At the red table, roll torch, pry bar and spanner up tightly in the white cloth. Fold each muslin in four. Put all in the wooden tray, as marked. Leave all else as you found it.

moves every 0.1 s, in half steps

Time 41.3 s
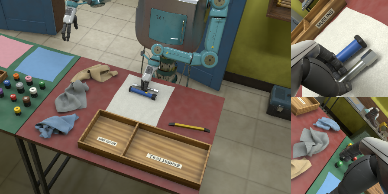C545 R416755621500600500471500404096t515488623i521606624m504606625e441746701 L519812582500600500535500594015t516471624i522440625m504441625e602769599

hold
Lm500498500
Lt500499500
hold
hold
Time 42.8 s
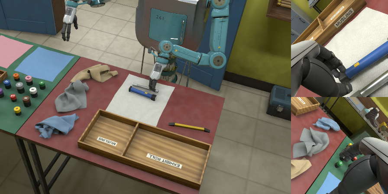C545 R416755621500600500471500404096t515488623i521606624m504606625e441746701 L531800571500600500531500595024t515473624i521434625m504434625e612766593

L559500427500494500500t500501500
L559500427500494500500t500501500i500498500m500498500
L559500427500494500500t500501500
L559500427500494500500t500502500i500498500m500498500
L559500427499494498500
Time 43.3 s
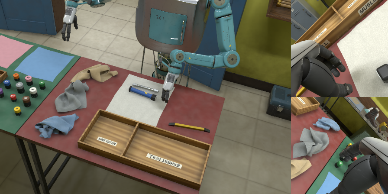C545 R416755621500600500471500404096t515488623i521606624m504606625e441746701 L547800552499600500526500597028t515474624i521432625m504432625e626760588

L559500427499492498500t500502500m500498500e543470483
L560500428500492500500i500499500
L560500428500494500500i500498500
L559502427500494500500t500501500i500499500
L556506426500494500500t500501500i500499500m500499500
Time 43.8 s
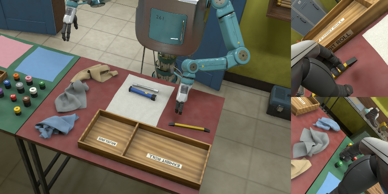C545 R416755621500600500471500404096t515488623i521606624m504606625e441746701 L563800532500600500520500598031t515476624i521430625m504430625e636753585

L553512432500494500500
L547518437
L539522446498498501500
L529522456498498501500
L516514475
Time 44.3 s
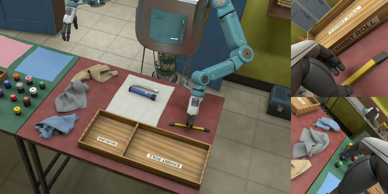C545 R416755621500600500471500404096t515488623i521606624m504606625e441746701 L574805517500600500517500599033t515477624i521429625m504429625e638750583

L504506492
hold
hold
hold
L500510500
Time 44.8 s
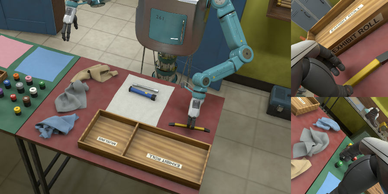C545 R416755621500600500471500404096t515488623i521606624m504606625e441746701 L575806515500600500517500599033t515477624i521429625m504429625e638750583

L500518500
L500524500502502499500
L498522501
L500514500
hold
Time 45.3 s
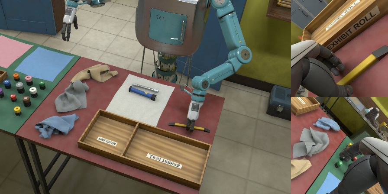C545 R416755621500600500471500404096t515488623i521606624m504606625e441746701 L575811515500600501518499598033t515477624i521429625m504429625e637752584

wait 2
L500502500
L500506500
L499510498
L499512498
L500510500
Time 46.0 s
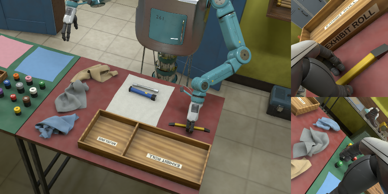C545 R416755621500600500471500404096t515488623i521606624m504606625e441746701 L575813515500600501518499598033t515477624i521429625m504429625e636752584

hold
hold
Lt500495500i500504500m500505500
hold
Li500504500m500505500
Lt500495500i500504500m500505500
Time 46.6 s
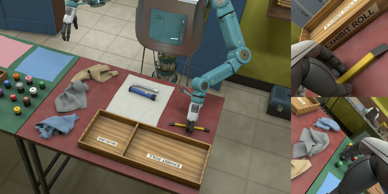C545 R416755621500600500471500404096t515488623i521606624m504606625e441746701 L575813515500600501518499598025t515473624i521433625m504434625e636752584

Li500504500m500505500
Lt500495500i500504500m500505500
Lt500495500i500504500m500505500
Lt500494500i500504500m500505500
Lt500494500i500505500m500505500
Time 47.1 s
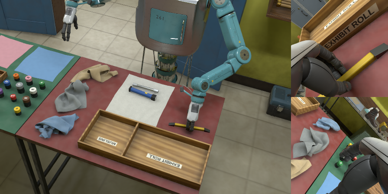C545 R416755621500600500471500404096t515488623i521606624m504606625e441746701 L575813515500600501518499598014t515469625i521439625m504441626e636752584

Lt500494500i500505500m500501500
Lt500497499i500503500m501502499
Lt501488496i499504498m501504498
Lt502480493i499509496m501508497
Lt502478492i499510496m500508497
Lt502478492i500511496m500508496
Lm500508496
hold
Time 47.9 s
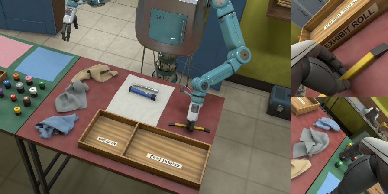C545 R416755621500600500471500404096t515488623i521606624m504606625e441746701 L575813515500600501518499598008t515466625i522442625m504442625e636752584

hold
L497482505e506490495
L492460512e512486493
L484444521
L475448533500502500500
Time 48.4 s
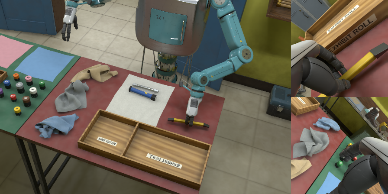C545 R416755621500600500471500404096t515488623i521606624m504606625e441746701 L572805519500600500518500598008t515466625i522442625m504442625e638751583

L464460547500504500500
L454476558500506500500
L447488568500506500500
L444494571500506500500
L441498573500506500500
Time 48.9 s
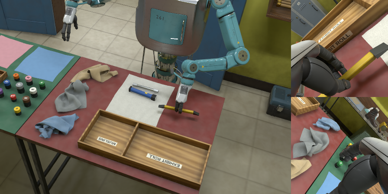C545 R416755621500600500471500404096t515488623i521606624m504606625e441746701 L559801535500600500523500597008t515466625i522442625m504442625e635754585

L442500575500506500500e468522508
L442498575500506500500
L443496572500506500500
L441498573500506500500
L442498575500508500500
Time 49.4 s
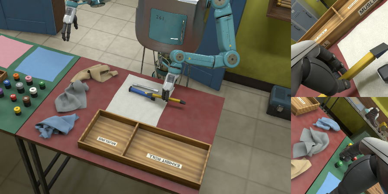C545 R416755621500600500471500404096t515488623i521606624m504606625e441746701 L544800555500600499528501596008t515466625i522442625m504442625e625761588

L442498575500508500500
L443498572502506499500e447518514
L443500572502506499500e444516514
L444500571500506500500e445516518
L445506565500506500500e448518521
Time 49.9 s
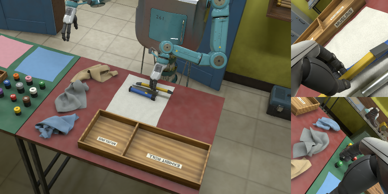C545 R416755621500600500471500404096t515488623i521606624m504606625e441746701 L529801574500600499534501594008t515466625i522442625m504442625e611766593

L447512556500506500500e451514522
L456520541e458510521
L466524528e468508518
L480516514e483504511
L491504505e494502502
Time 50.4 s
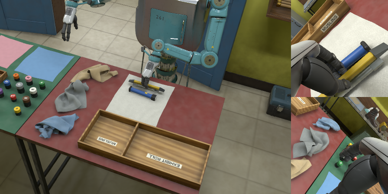C545 R416755621500600500471500404096t515488623i521606624m504606625e441746701 L520805582500600499535500594008t515466625i522442625m504442625e601769598

Lt503480493
hold
hold
L501500502
L501504502501498502500
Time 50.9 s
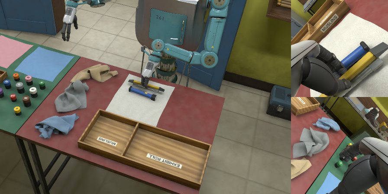C545 R416755621500600500471500404096t515488623i521606624m504606625e441746701 L520806582500600500535500594009t516466625i522442625m504442625e601769598

L501508502
L501508502500498500500
L501506502
L500506500
L500508500
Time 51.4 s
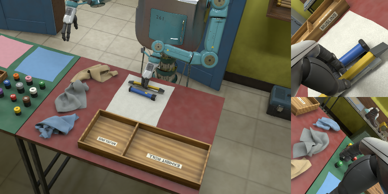C545 R416755621500600500471500404096t515488623i521606624m504606625e441746701 L520808582500600500534500594008t516466625i522442625m504442625e601769599

L500498500
hold
hold
hold
hold
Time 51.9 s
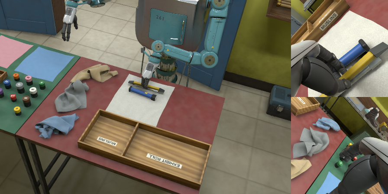C545 R416755621500600500471500404096t515488623i521606624m504606625e441746701 L520807582500600500534500594008t516466625i522442625m504442625e601769599

hold
Lt501481493
L500502500t500491497i499505498m500504498
Lt500501500i500499500m500499500
hold
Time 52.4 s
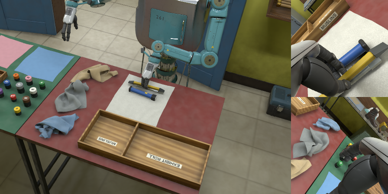C545 R416755621500600500471500404096t515488623i521606624m504606625e441746701 L520808582500600500534500594011t515467625i522441625m504441625e601769599

Lt500501500i500498500m500498500
Lt500502500i500498500m500498500
Lt500503500i500497500m500497500
Lt500504500i500495500m500495500
Lt500502500i500497500
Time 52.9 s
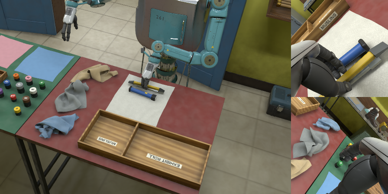C545 R416755621500600500471500404096t515488623i521606624m504606625e441746701 L520808582500600500534500594019t515471625i522436625m504437625e601769599

hold
hold
Li499500500
hold
hold
R515510496500492500500t500502501i500498501m500498500 L501486502
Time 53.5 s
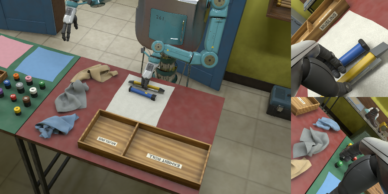C545 R416755621500600500471500404096t515488623i521606624m504606625e441746701 L520808582500600500534500594021t515472625i521436625m504435625e601769599

R532520492500484500500t500505501i500497501 L503470500t500501500i500499501m500499500
R545528489500476500500t500502501i500498501 L506460501
R554532487500470500500t500505501i500494501m500495500 L507460502500502500500t500502500i500498500m500498500
R561534487500468500500t500505500i500495500m500495500 L513470503500512500500
R566532486500468500500t500506500i500495500m500495500 L520480502500524500500
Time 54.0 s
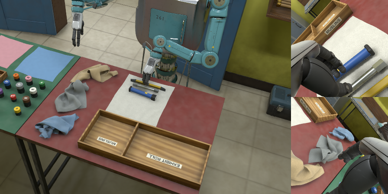C545 R428763619500600500493500400090t515494624i521597627m504601625e445749702 L522799583500600500538501593024t515473625i521434625m504433625e602769597

R571530486500468500500t500505500i500498499m500495500 L525490503502532499500t500501500i500498500m500498500
R574530487500468500500t500505500i500498498m500495500 L527496504502534499500e553484473
R571530486499468498500m500495500 L527500504500534500500t500502500i500497500m500498500
R571530486500468497500t500505500i500507498m500495500 L528500503500534500500i500499500
R572530488502470499500i500513498m500495500 L528500503501534502500t500503500i500497500m500498500
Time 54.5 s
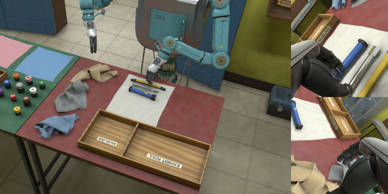C545 R447771615500600500522500402077t515501624i521593626m504594625e447751703 L529798584500600500564500577029t515475625i521431625m504431625e616765591

R572530488500470500500t500508500i500497500m500498500 L528500503501534502500i500499500
R571530486499468498500t500517500i500485501m500496500 L528500503500534500500t500503500i500497500m500497500
R571528486499468498500t500504500i500496500m500496500 L528500503502534499500t500501500i500499500m500499500
R571528486500468500500i500499499m500495500 L527500501502534499500t500503500i500497500m500497500
R573530485500468500500t500496500i500498499m500495500e498518468 L528502503500534500500t500502500i500499500m500499500
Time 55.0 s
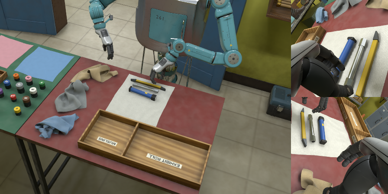C545 R467779612499600500549501413064t515511624i521592626m504588625e445752698 L536798585500600500584500553034t515478625i521428625m504428625e629758586

R573530485499470498500t500499500i500491499m500496500 L528500503501534502500t500503500i500497500m500497500
R571530486499470498500t500507500i500499500m500498500 L528500503501534502500i500499500m500499500
R570530488500468500500t500501500i501500500m500498500 L527502501500534500500t500503500i500497500m500497500
R565532488500468500500t500503500i500496500m500496500 L525504503502534499500t500502500i500499500m500499500
R556534490500472497500i500496500m500496500 L524508504502534499500t500502500i500498500m500498500e525462480
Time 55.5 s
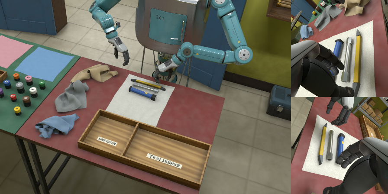C545 R485787608499600500572501431057t515513625i521586626m504583625e446758688 L543798586500600500597500524041t515481625i521425626m504425626e639749583

R549538494500474497500i500496500m500496500 L521514504500534500500
R540542496500474500500m500499500 L517520505500534500500t501502500i500498500m500498500
R533546496500476500500t500507500i500495500m500498500 L515524506502534499500
R527548496499478498500t500501500i500498500 L515526506502534499500
R526548497499478498500t500501500e519516485 L512526506500534500500i500499500
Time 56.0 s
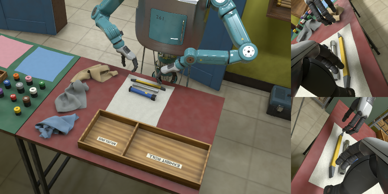C545 R496798607500600500586500449048t515517625i521580626m504579625e449762682 L548803587500600500600500493045t515483625i521423626m504423626e642742579

R526546497500478500500i500498500 L512526506500534500500
R524544498500478500500m500499500 L512526506501534502500
R520538499500482500500t500503500i500497500 L510522502501528502500
R517530499500486500500t499500500i500499500 L507516502500520500500
R509516498 L504508502
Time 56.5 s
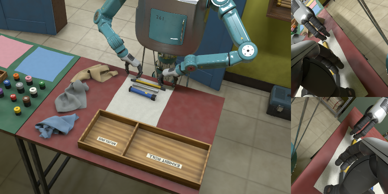C545 R502809606500600500594500465046t515517625i521578626m504578625e453765678 L550809588500600500594500467046t515483625i521423626m504423626e641739576

Rt500499500
hold
R501500502
L500500500500502500500
hold
hold
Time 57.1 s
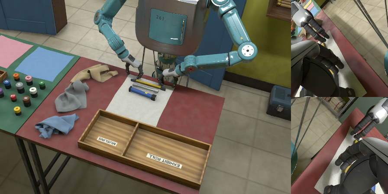C545 R502810606500600500594500465047t515516625i521578626m504578625e453766678 L551810588500600500594500465046t515483625i521423626m504423626e640739575

hold
R500504503 L500506503
R499510506 L501512504
R499514508 L501514504
R500512510 L501514504
R501508504
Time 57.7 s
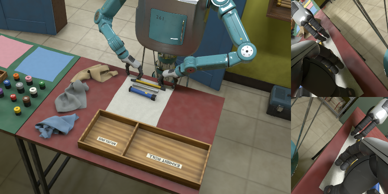C545 R502812608500600500594500465047t515516625i521578626m504578625e453765679 L551812589500600500594500465046t515483625i521423626m504423626e640740576

hold
R500500500
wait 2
R500502500 L500502500
R500504500 L500504500
R500506500 L500506500
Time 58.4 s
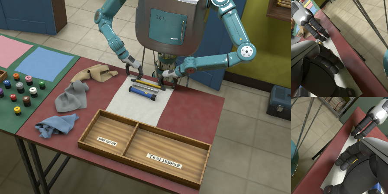C545 R502813608500600500594500465047t515516625i521578626m504578625e453765680 L551813589500600500594500465046t515484625i521423626m504423625e640741576

R500506500 Lm501499500
hold
Lt500500499
R500506500t500503500i500498500 L500506500t500497500i500502500m500501500
R502506499t500509499i500495500m500498500 L498506501t500492499i500505500m500503500
R504506499t501519497i500489498m500494499 L497506503t501483497i500510498m500505499
R504506499t502529492i499481496m500490498 L495506504t502472493i499517496m500509498
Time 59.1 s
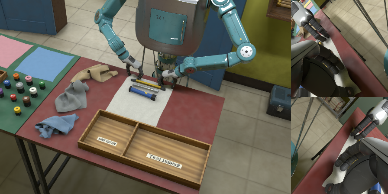C545 R503813608500600500594500465036t515524624i521574625m504574625e454766679 L550813589499600500594501465036t515477624i521426625m504426625e640741576

R504504499t503529490i499479494m500489497 L497504503t503471490i499521494m500511497
R502504499t502518494i500485496m500490498 L498504501t502480493i500517496m500510498
R503504497t501507498m500492499 L496504501t501489497i500510498m500509499
R506502498t500502501i500495500 L491502502t500498501i500504500
R504504499i500494499m500496500 L494504502t500498500m500504500
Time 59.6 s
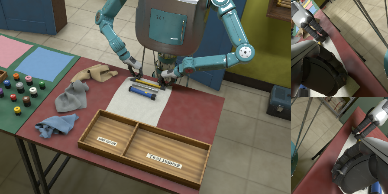C545 R504814607500600500594500465000t517545619i521558622m504562622e455766679 L549814590500600500594500465000t517453618i521444622m504439622e638742576

R504504499t500501501i500496500m500497501 L496504501t500499501i500503500m500503501
R506506498t500504499i500495499m500497500 L496504501i500503500
R506506498i500496500m500498501 L494506502t500499501
R504506499t501510497i499493498m500497500 L494506502t500494498i500506498m500503500
R504506499m500497500 L496506501t500494498i500505499
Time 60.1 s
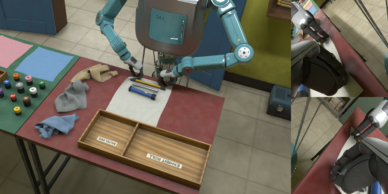C545 R505813607500600500594500465000t516542621i521555623m504558623e455767678 L548814590500600500594500465000t516455620i521446622m504444622e637743576

R507506499t502518492i499488495m500494498 L494506502t502486494i500509497m500504499
R507506499t502519491i500487495m500494498 Lt502484493i499511496m500504499
R506506498t502520490i500486494m500493497 L495504504t503482492i499512495m500504499
R506504498i499486494 L495504504t503482492i499513495m500504499
Rt502521490i498485494 Lt504482491i499514494m500504499
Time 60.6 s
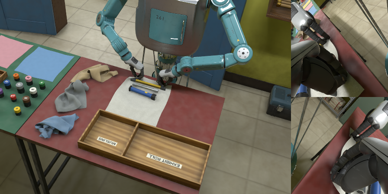C545 R506813606500600500594500465000t517543621i521555623m504556623e456768677 L546813591500600500594500465000t515453620i521447623m504447622e636743576

R499500498 L502500499t500507504i500498502m500499503
R497500500m501493498 Lt501506504i500499502m500499503
Rt503522490i501484493 Lt501504504m500501503
Lt500500502i500502501m500503501
R500502500t502523489i499483493m500492497 Lt500497501i500503501m500504501
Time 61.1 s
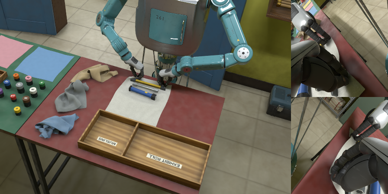C545 R506813606500600500594500465000t517544621i524554624m504556624e456767677 L546813591500600500594501465000t515458624i521446625m504449625e636743576

Lt500495500i500504500m500505500
Rm500491496 Li500506499
Rt505522489i501482492 Lt502488496i499509497m500504498
Lt503476490i498516493m501507496
Lt505465482i497523488m501511493
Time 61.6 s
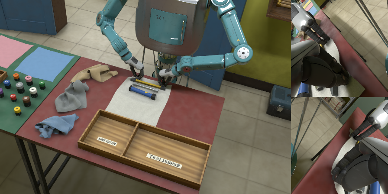C545 R506813606500600500594500465000t514545621i519554624m503555624e456767677 L546813591500600500594500465000t514456625i521449626m504453625e636743576

Lm501510494
hold
hold
L500502503t505469484i497521489m501508495
L500500503t504478490i497515493m501505497
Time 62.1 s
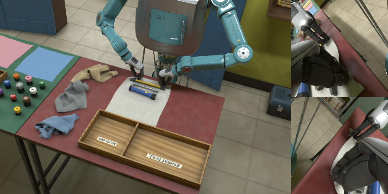C545 R506813606500600500594500465000t514545621i519554624m503555624e456767677 L546813591500600500594500465000t514454624i522450625m503454624e636743576

L501496502t502497497i499499499m500494500
L501492502t501503500i499498500m500495501
L500488500t501510500i498493500m500491501
L500488500t500506501i499499500m500496501
Lt501509501i500494500m501492501
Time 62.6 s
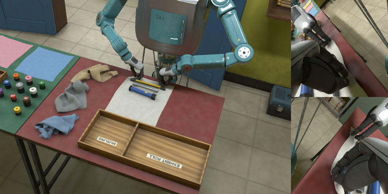C545 R506813606500600500594500465000t514545621i519554624m503555624e456767677 L547811591500600500594500465001t515462624i522445626m504445625e637742575

L501498502t500503500i499498500m500497500
Lt500507500i500492500m500492500
L501500502t500501500i500498500m500499500
L503500500t500506500i500494500m500494500
L504502502t500502500i500498500m500498500
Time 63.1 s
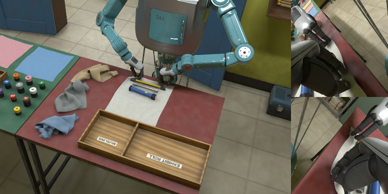C545 R506813606500600500594500465000t514545621i519554624m503555624e456767677 L547810591500600500594500465015t515468624i521438626m504438625e637742576

Lt500507500i500493500m500493500
L503502500t500502500i500498500m500499500
L503500500t500506500i500494500m500494500
L503502500t500502500i500499500m500499500
L503506500t500507500i500493500m500493500
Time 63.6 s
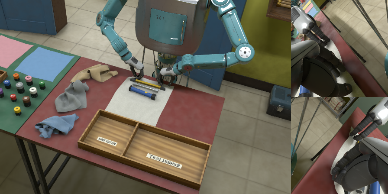C545 R506813606500600500594500465000t514545621i519554624m503555624e456767677 L548811591500600500594500465026t515474624i521433626m504433626e638742576

L503510500t500510500i500490500m500490500
L500512500
L500510500
L500506500
hold
Lt501501500i500499500m500498500
Lt501502500
hold
